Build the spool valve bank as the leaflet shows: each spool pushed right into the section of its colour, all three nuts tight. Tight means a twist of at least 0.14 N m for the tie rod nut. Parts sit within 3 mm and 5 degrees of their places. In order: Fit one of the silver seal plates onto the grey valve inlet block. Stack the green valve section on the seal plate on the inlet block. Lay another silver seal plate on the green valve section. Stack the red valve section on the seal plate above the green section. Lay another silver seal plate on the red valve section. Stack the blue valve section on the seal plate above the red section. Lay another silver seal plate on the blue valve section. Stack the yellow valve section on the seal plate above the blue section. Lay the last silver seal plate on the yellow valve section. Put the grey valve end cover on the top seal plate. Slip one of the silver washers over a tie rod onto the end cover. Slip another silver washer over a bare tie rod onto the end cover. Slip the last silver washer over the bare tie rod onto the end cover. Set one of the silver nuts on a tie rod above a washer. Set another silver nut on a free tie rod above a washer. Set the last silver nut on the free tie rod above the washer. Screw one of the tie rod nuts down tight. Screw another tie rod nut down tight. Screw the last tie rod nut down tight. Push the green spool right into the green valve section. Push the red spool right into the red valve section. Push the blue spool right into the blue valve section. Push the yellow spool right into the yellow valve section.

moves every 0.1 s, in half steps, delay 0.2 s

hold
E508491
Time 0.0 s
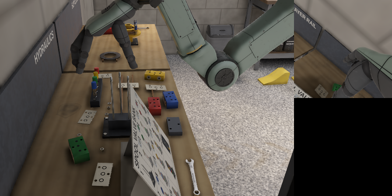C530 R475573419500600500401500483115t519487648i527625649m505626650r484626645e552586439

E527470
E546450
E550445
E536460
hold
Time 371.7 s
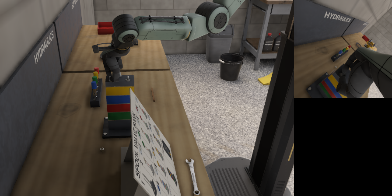C530 R467622496501600500460500592004t522539629i524570630m508554576r486551567e559566509

Rt500498500m500498509r500499506
Rt500501500i500502500m500499509r500499507
R500486500m500500506r500499506
R500470500m500501504r500499505
R510462503501502503500
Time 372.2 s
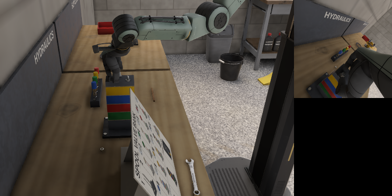C530 R467622496501600500460500592011t522534629i523578630m508552585r487550574e559566509

R523464509503502506500
R540468514506502510500r500500501
R557472521509504512500
R569472528510504515500
R577468531512504516500
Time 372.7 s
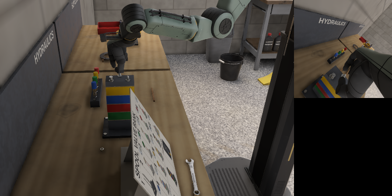C530 R472613497496600502461496592011t522535629i524578630m508553589r487549579e564571511

R576468532512506516500
R561474526511504513500
R539482516508502507500
R517492507503502502500
hold
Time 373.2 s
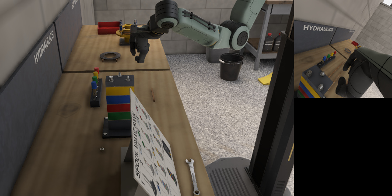C530 R491604506480597512466482592011t522535629i524578630m508553589r487549580e582584517

hold
R500500500
B501500501
B504500508
B509500518
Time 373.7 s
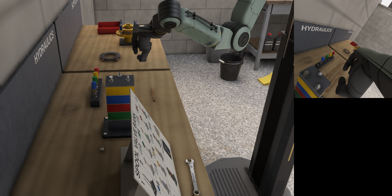C530 R492603507480597513467481593011t522535629i524578630m508553589r487549580e584585517

B515500528
R496502495 B520501537
B524501546
B527501552
B529502556
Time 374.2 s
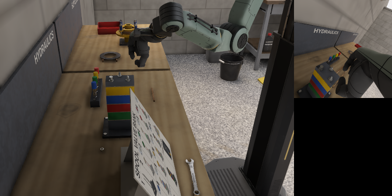C530 R490603494479597511460481590011t522535629i524578630m508553589r487549580e580585511

R501500498 B531502560
B533502561
B533502561
B532502559
B530502555
